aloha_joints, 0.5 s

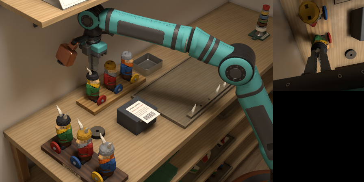R joints -30 26 59 0 95 -66, 793 428 177, 0 0 -100, -99 -11 0, 10. Base. Camera -241 1190 1043, 57 -55 -61, -68 -73 3
[-0.529, 0.454, 1.032, 0.001, 1.650, -1.149, 0.09, 0.000, 0.000, 0.000]

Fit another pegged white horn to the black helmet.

[-0.529, 0.453, 1.045, 0.001, 1.638, -1.149, 0.00, 0.000, 0.000, 0.000]
